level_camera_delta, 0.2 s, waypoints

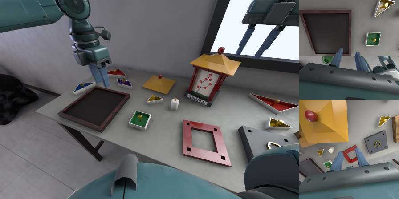R 312 101 333, -1 100 0, 85 1 -53, 38. L -175 197 320, 1 100 1, 83 0 -55, 38. Base. Head -10 42. Camera 1185, 0 67 74, 100 0 0

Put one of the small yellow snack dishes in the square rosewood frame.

R569514518499513499500 L560528528500520499500 B500500500
